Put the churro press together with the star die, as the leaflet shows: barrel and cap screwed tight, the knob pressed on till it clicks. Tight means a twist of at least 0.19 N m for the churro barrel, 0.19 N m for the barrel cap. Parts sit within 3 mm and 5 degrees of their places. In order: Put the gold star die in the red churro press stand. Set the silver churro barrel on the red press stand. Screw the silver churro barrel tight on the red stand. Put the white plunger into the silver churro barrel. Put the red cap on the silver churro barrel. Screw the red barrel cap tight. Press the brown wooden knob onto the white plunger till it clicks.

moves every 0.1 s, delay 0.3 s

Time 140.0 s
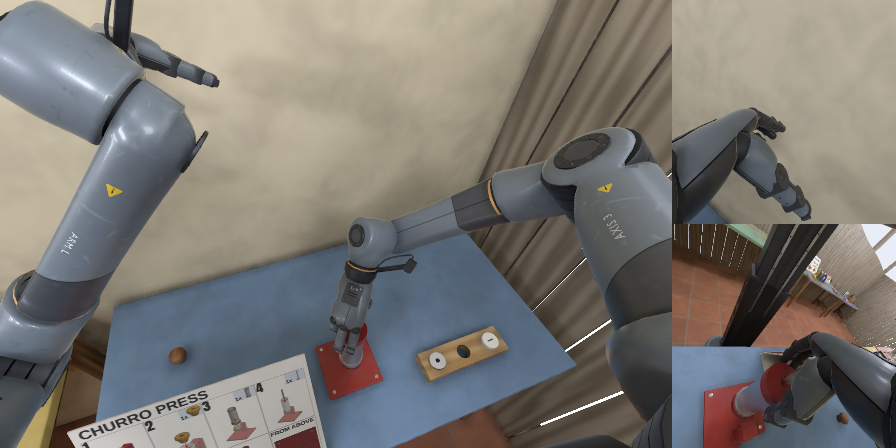C547 R509660323499600501478501402067t517505624i527588625m506589625r487540566e567555321 L445540363533551580589513455096t517513622i529394623m506393625r482393621e407591281

hold
hold
hold
Rt500504500i500497500m500495500
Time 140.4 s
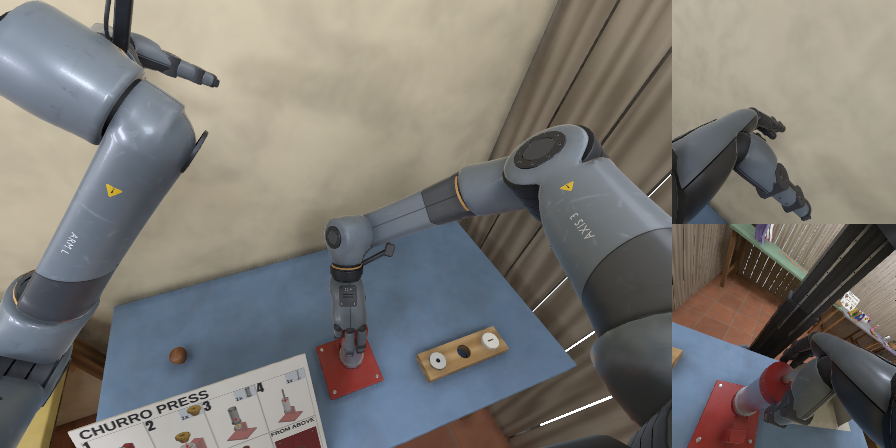C547 R509660323500600501499501400067t517505624i527588625m506589625r487540566e564555322 L445540363533551580589513455096t517513622i529394623m506393625r482393621e407591281

hold
Rt500504500i500497500m500495500
Rt500504500i500497500m500494500
Rt500504500i500497500
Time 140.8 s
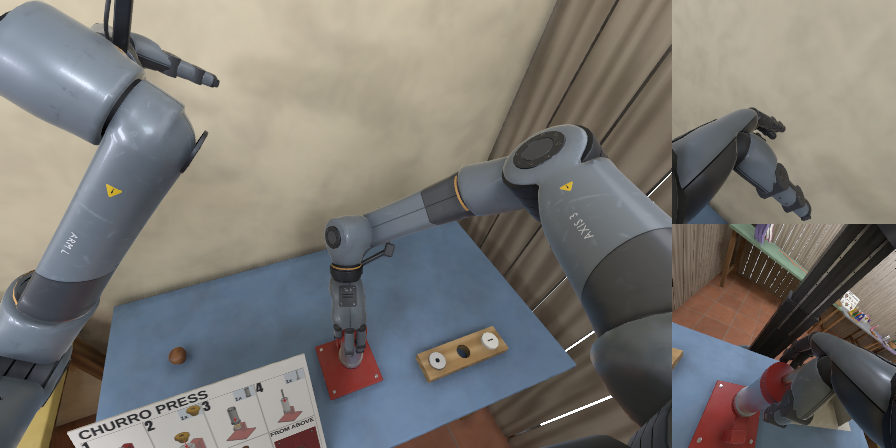C547 R509660323500600501499501400063t517507624i527587625m506586625r487540566e564555322 L445540363533551580589513455096t517513622i529394623m506393625r482393621e407591281

Rt500504500i500496500m500500499
Rt500499500i500496500
Rt501500500i500501500m500498499
Rt501511499i500496499m500492499r500500499
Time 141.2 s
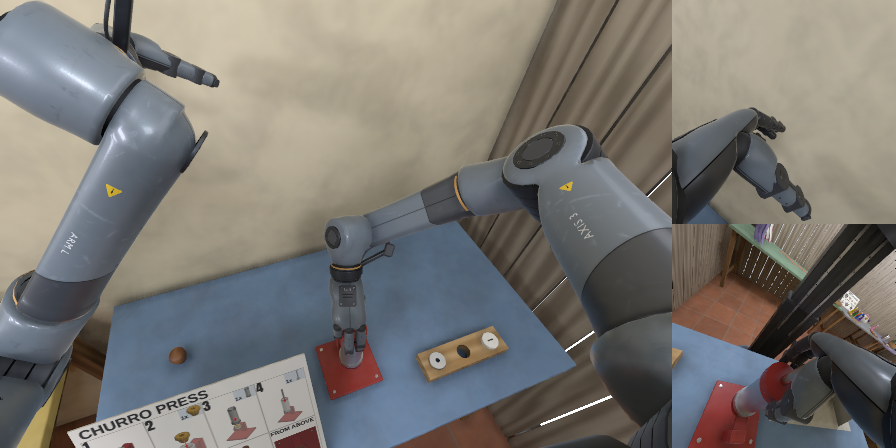C547 R509660323500600501499501400056t517510624i527583625m506583625r487540566e564555322 L445540363533551580589513455096t517513622i529394623m506393625r482393621e407591281

Rt501523497i499490499m500487498r500500497
Rt502529494i499486498m500484496
Rt502528495r500500497
R500500500500512500500t503529494i499484498m500483496r500500497
R501500499500532500500r500500497e525497495
R501500499500546501500r500500497
R501500499500551501500
